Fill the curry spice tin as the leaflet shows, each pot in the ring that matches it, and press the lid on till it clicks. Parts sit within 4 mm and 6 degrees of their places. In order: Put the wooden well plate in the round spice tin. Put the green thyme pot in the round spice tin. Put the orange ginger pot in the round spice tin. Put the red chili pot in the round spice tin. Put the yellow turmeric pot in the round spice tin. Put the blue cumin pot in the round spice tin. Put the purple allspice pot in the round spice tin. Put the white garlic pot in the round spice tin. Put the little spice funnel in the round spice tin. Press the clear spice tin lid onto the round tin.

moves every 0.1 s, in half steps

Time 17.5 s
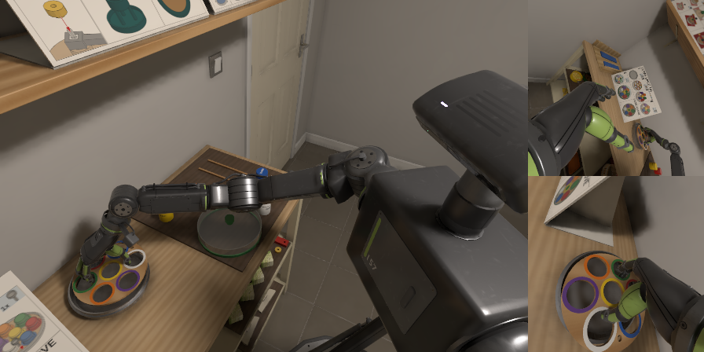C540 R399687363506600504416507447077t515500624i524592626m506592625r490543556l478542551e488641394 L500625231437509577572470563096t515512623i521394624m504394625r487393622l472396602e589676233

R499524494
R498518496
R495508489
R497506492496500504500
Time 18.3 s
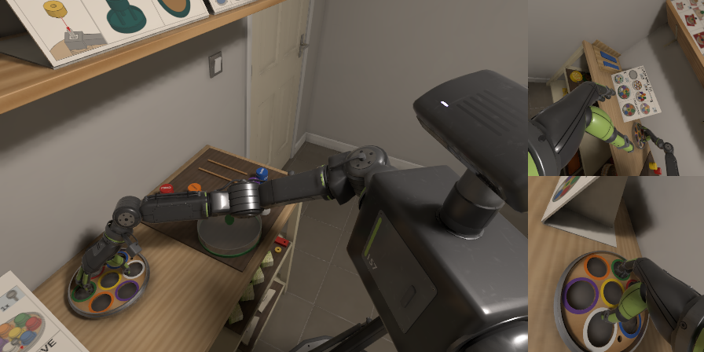C540 R398695360502600498415500447077t515499624i524591625m505592625r490543556l478542551e490644392 L501625232437509577572470563096t515512623i521394624m504394625r487393622l472396602e589676233

hold
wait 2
Rt501512501i501495500m500497500
Rt500504500i500498500m500499500
Rt500499500i500501500m500501500
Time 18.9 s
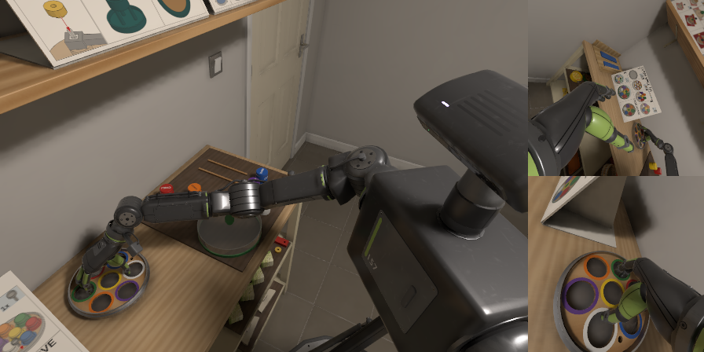C540 R397695360501600496415499447078t515498624i524592625m506592625r490543556l478542551e490644392 L501625232437509577572470563096t515512623i521394624m504394625r487393622l472396602e589676233

Rt500497500i500503500m500504500
R504502500t500495500i500505500m500506500
Rt500493500i500510500m500509500r500498504l501498503
Rt500496500i500507500m500506500r500499504l500499503
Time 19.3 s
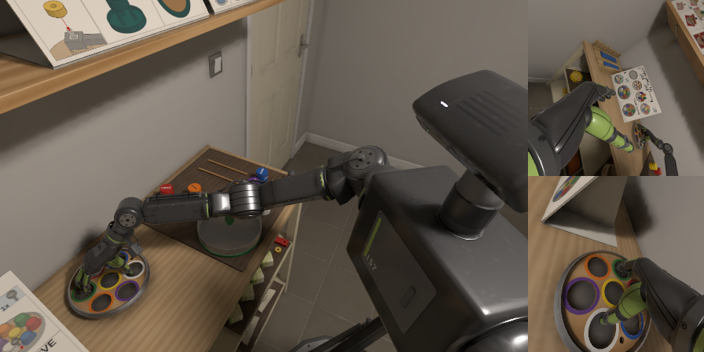C540 R398695360501600496416499446094t515491624i524600625m506600625r490542558l478541552e490645392 L500625232437509577572470563096t515512623i521394624m504394625r487393622l472396602e589676233

Rr500498507l500499504
Rl500499502
Rt500501500r500500504l501498504
Rr500500502l501499504
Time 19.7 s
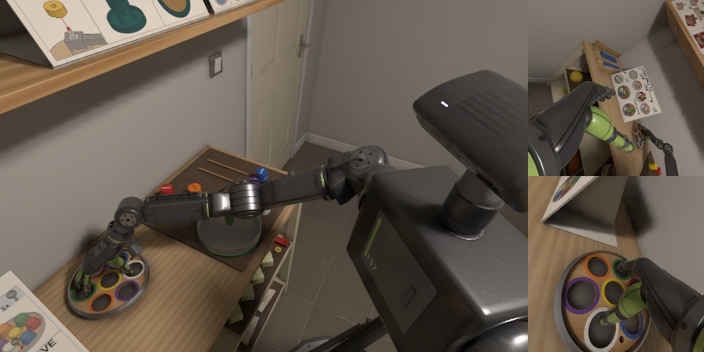C540 R398695360501600496416499447094t515492624i524601625m506601625r490541563l478539557e490645392 L501625232437509577572470563096t515512623i521394624m504394625r487393622l472396602e589676233

Rr500500502
Rr500500502
R502494502t500508500i500493500m501494500r500500502
R507474505t500514500i500487500m501488500
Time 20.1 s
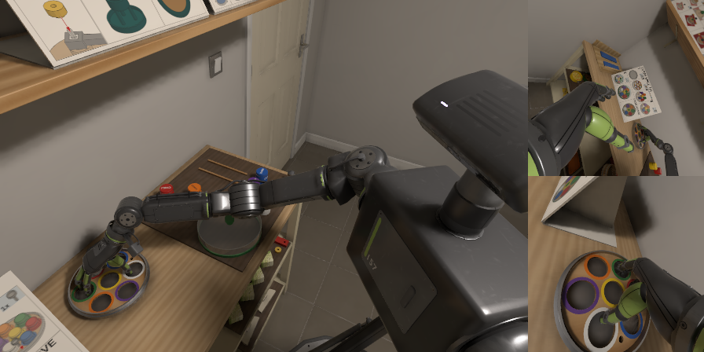C540 R398695360501600496416499446086t515496624i524597626m506598625r490541566l478539559e490644392 L500625232437509577572470563096t515512623i521394624m504394625r487393622l472396602e589676233

R515454514498502500500t500513500i500488500m500488500
R536448538494506497500t500513500i500488500m500488500
R559454561491510495500t500507500i500495500m500495500
R572468575487512494500t500506500i500495500m500495500
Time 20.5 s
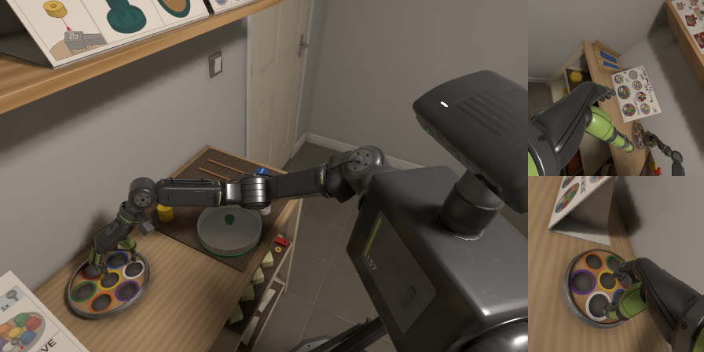C540 R407684369502600491413498451059t515510624i524584625m506586625r490541566l478539559e496649404 L501625232437509577572470563096t515512623i521394624m504394625r487393622l472396602e589676233

R578482579485512494500t500502500i500499500m500499500
R577490581485512494500t500507500i500497500m500496500r500500499
R577492581485512494500t500502500m500498500
R580494579485512494500t501509500i499495500m500495500r500500498l501500499
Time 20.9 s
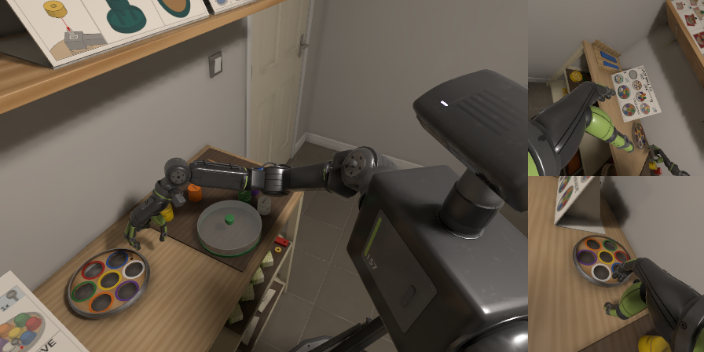C540 R424682387504598480408496460052t515515624i524582625m506582625r490541565l478539559e512654423 L501625232437509577572470563096t515512623i521394624m504394625r487393622l472396602e589676233

R578494577485512494500t500497500i500499500m500499500r500500501l500500501
R578492579487512494500l500500501
R578492579487512494500
R578494579485510494500i500501500
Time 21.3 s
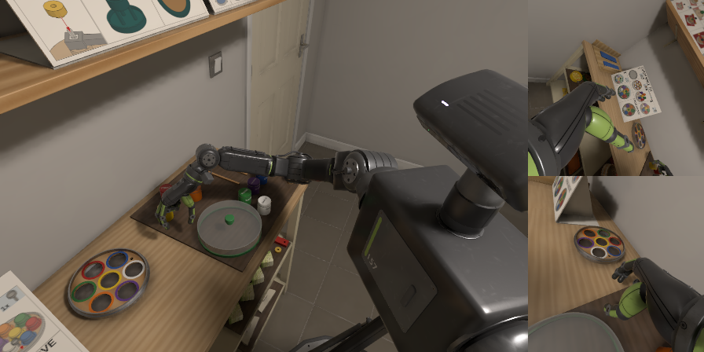C540 R440681404505595469405495470053t515513624i524581625m506581625r490541566l478539560e530654438 L501625232437509577572470563096t515512623i521394624m504394625r487393622l472396602e589676233

R578494579485510494500
R578492577485512494500
R580492579485512494500
R578494579487512494500
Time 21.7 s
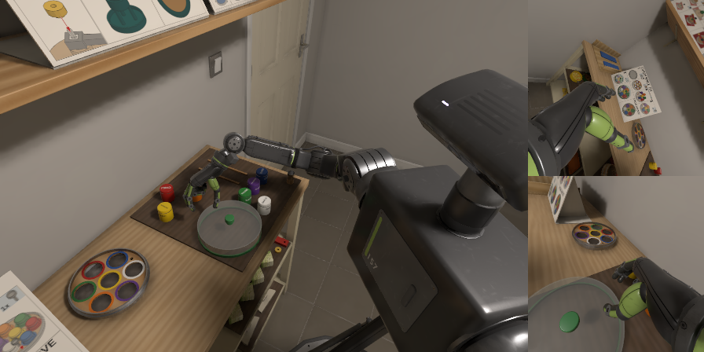C540 R457679421505590458402495479054t515512624i524581625m506581625r490541567l478539560e549653444 L501625232437509577572470563096t515512623i521394624m504394625r487393622l472396602e589676233

R578494579487512494500
R580494579485512494500
R580496579485512492500
R578496579487512492500
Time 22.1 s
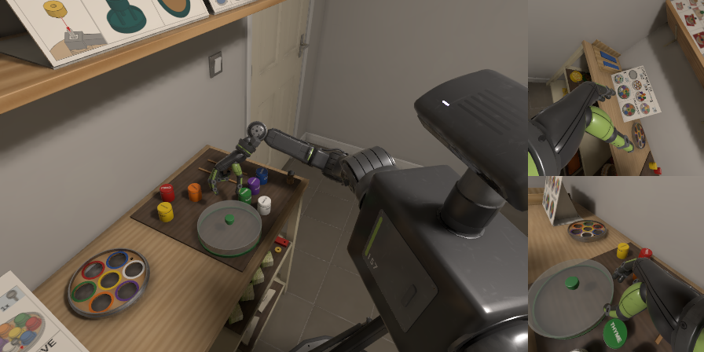C540 R474678437504585448401498489054t515512624i524581625m506581625r490541567l478539560e563655444 L501625232437509577572470563096t515512623i521394624m504394625r487393622l472396602e589676233

R574496575487512494500
R560496559488510497500
R543498543492506497500
R524500523
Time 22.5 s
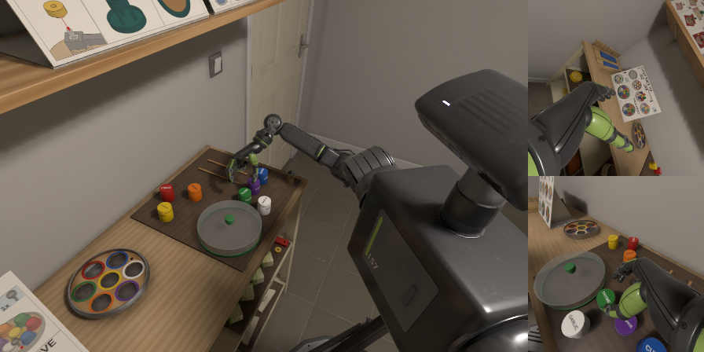C540 R486677449502581442400499495054t515512624i524581625m506581625r490541567l478539560e570655443 L501625232437509577572470563096t515512623i521394624m504394625r487393622l472396602e589676233

R507498507498500498500
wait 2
R500500498
hold
R500500498
